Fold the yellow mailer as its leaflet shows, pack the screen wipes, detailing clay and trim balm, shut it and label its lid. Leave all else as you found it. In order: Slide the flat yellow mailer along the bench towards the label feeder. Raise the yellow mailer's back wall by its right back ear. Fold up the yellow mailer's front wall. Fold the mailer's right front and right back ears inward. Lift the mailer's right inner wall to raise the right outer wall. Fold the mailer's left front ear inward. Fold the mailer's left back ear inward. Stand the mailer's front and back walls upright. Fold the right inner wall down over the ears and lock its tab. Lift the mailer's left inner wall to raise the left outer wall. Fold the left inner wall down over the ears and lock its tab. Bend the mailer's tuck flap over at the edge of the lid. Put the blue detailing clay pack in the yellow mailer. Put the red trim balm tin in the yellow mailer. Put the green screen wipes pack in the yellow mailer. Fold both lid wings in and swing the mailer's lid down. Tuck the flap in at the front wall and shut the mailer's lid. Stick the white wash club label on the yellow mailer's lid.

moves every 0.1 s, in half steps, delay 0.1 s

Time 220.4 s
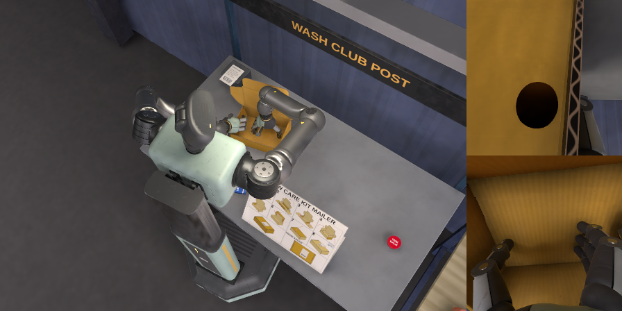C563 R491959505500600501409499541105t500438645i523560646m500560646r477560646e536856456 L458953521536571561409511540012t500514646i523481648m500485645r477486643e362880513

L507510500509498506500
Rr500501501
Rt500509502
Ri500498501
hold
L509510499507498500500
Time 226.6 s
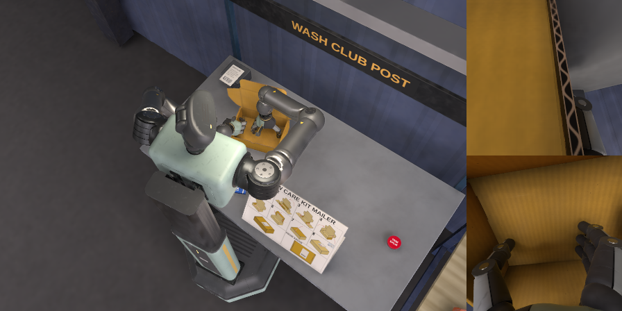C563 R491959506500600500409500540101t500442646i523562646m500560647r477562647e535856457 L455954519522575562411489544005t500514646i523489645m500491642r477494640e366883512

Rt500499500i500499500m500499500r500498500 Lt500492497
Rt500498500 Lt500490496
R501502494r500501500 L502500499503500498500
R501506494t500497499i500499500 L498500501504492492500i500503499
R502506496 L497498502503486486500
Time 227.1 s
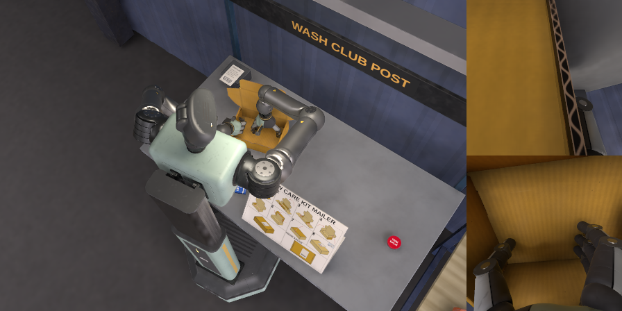C563 R491959506500600500409500540101t500441646i523561646m500559647r477560646e535856457 L455954519523574564411489544005t500515646i523489645m500492642r477495640e370880515

R502494496t500497499m500501500 L499498503503490483500
R502478496 L502500503505496482500
R499454496 L503504505505500487500
R498442494 L503508505506500491500
R498462494 Li500501500
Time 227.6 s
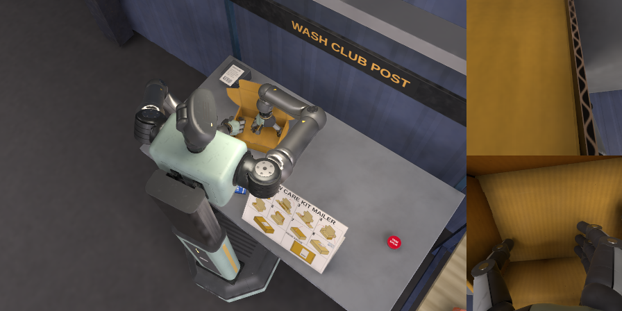C563 R491952505500600500409500540104t500438645i523560646m500560647r477560646e538852456 L455954519528571565408501539005t500515646i523491644m500492642r477493641e373876518

Li500503499
hold
hold
hold
hold
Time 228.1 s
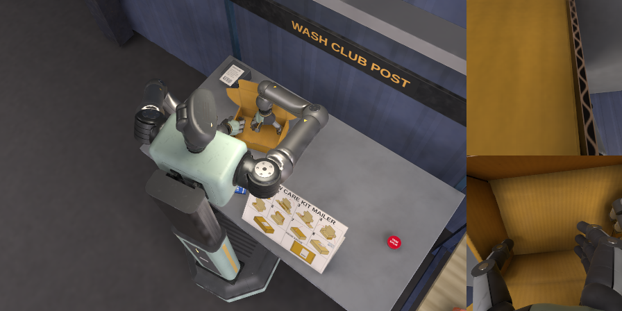C563 R491949505500600500409500540104t500438645i523560646m500560647r477560646e538851456 L455954519528571565408501539005t500515646i523491644m500492642r477493641e372876518

R501500497
R499500496
hold
hold
R501496497t500501500i500499500r500499500
R497476495t500505500i500495500m500496500r500496500e502472506 L503510505
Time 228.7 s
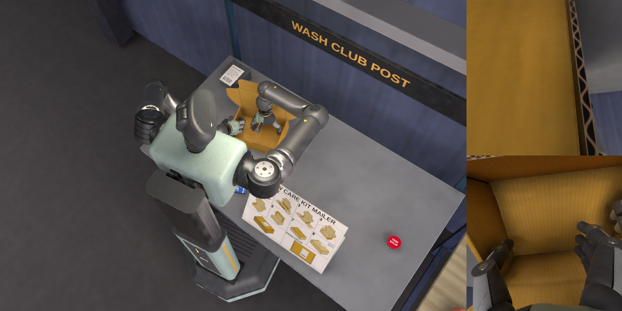C563 R491949504500600500409500540104t500438645i523560646m500560647r477560646e539851456 L455954519528571565408501539005t500515646i523491644m500492642r477493641e372876518

R494452492t500508500i500492500m500493500r500492500e506446508 L502512503503500498500i500503499
R497428485t500511500i500490500m500490500r500489500e510418508 L502514503
R503416476t500510500i500489500m500489500r500488500e514402503 L499514503503502498500
R514408471i500488500m500488500r500488500e529420485 L501514502502502499500
R527412465501500504500t500505500i500488500m500488500r500488500e545454460 L501516502502500499500
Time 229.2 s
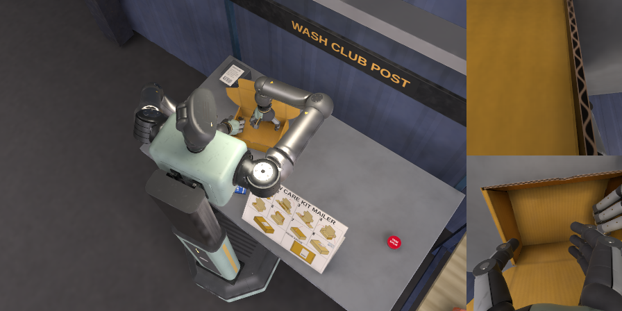C563 R491930500500600501408500540081t500449645i523547646m500547647r477547646e543831456 L455954519527573562408501539005t500515646i523491645m500492642r477493640e366880514

R539420461507498522500t500505500i500488500m500488500r500488500
R547432463515500540500t500507500i500488500m500488500r500488500
R544446473512512547500t500509500i500488500m500488500r500488500
R535452481504526548500t500509500i500495500m500495500r500495500
R528456491498532550500t500510500i500495500m500495500r500495500 Lm500506497
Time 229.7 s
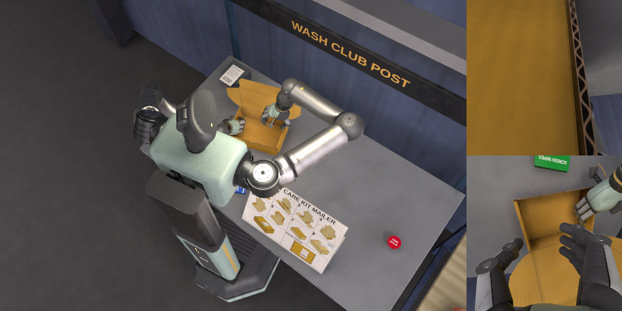C563 R502912492468594511418467547056t500458645i523531646m500531647r477531646e567829426 L455954519527573563408501538005t500515647i523492644m500493642r477493640e365880513

R528456495494536555500t500511500m500497500 Lt500489496m500507496
R532458500491534554500t500501500i500499500m500499500r500499500 Li500503499
R535462505488532554500t500506499i500496499m500495499r500495499
R536470517485530556500t500501500i500499500m500499500r500499500
R535478527483526557500t500505500m500499500
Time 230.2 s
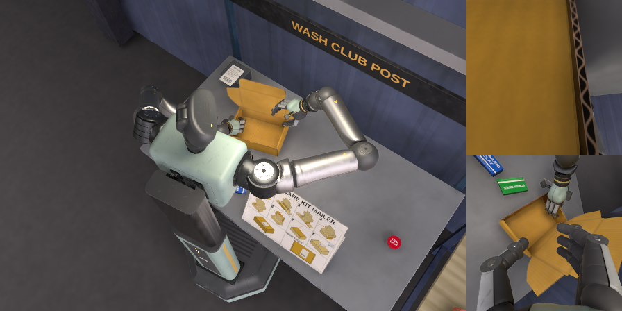C563 R510901493430569520462441571044t500466645i523528646m500528646r477527646e573837405 L455954519527573562408501538005t500515647i523492644m500493641r477493640e365881513

R537484533480524557500t500505500
R535492534479520558500t500508499i500496500m500496500r500497500
R531498535478516556500t500501500i500500501m500500501r500501500
R530502538476514557500t500502500i500499500m500499500r500499500
R530504540475510556500t500499500i500502500m500502500r500502500
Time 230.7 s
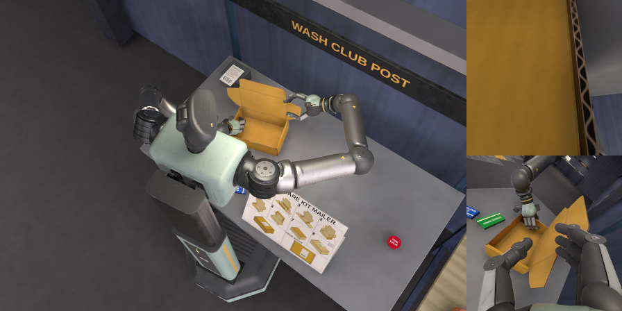C563 R520898503407527524508450586038t500471645i523527647m500527647r477527646e570850410 L455955519527573562408501538005t500515647i523492644m500493641r477493640e365881513

R522504540478506549500
R504510545487504531500e469528562
R481516547e474518551
R460518537506500498500e479518533
R449520527516500492500
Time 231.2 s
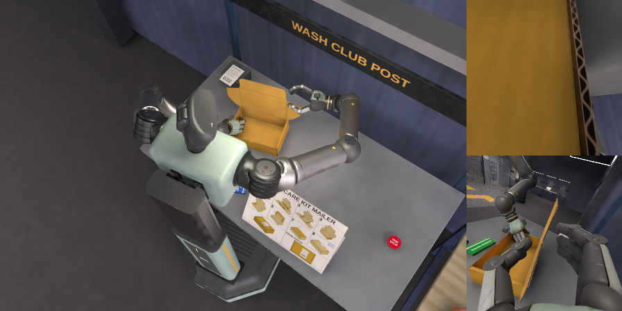C563 R519901514403508525520461590040t500470644i523528646m500528647r477528646e563857424 L455955519527573562408501538005t500516647i523492644m500493641r477494640e365880513

R461516517534502482500
R479508512551502475500
R491504501556502472500
R494502494556504472500
R492498488556506472500
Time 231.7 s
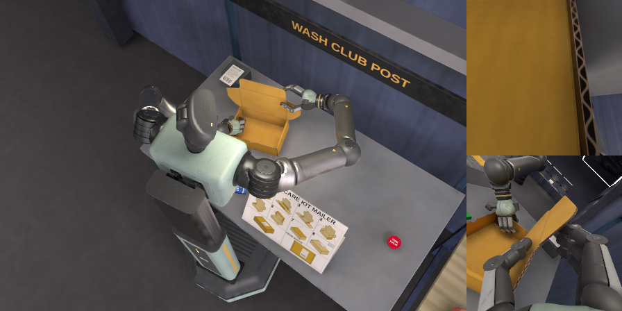C563 R513904517407516532508423564040t500470644i523529646m500528647r477528646e565858418 L455955519527573562408501538005t500516647i523492644m500493641r477494640e365880513

R493494486558508471500
R492494484556508469500i500499500m500499500
R490496485556508469500t500505500i500498500m500498500r500498500
R491500487558510468500t500509498i500495499m500496499r500496499
R492504488559510465500t500512497i500493499m500495499r500495499
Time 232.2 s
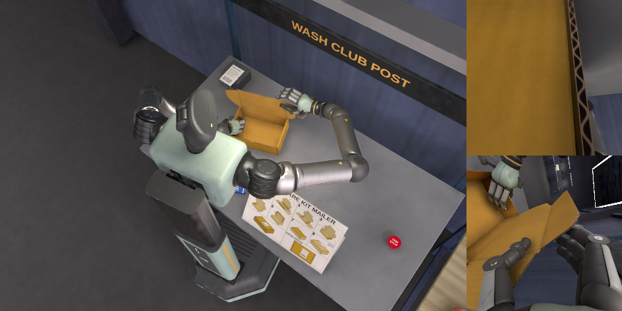C563 R511903512415520549487402517039t500470645i523531647m500527647r477527646e570858402 L455955519526573563407501537005t500516647i523493644m500493641r477494640e365881513

R491508487557508464500t500510497e508494458
R491510487556508462500t500506499i500495500m500499500r500499500e506494467
R491514487556508462500t500501500i500496500m500501500r500502501
R489520488553506464500t500498501i500497500m500502501
R489524488548504468500t500497501m500503501r500503501
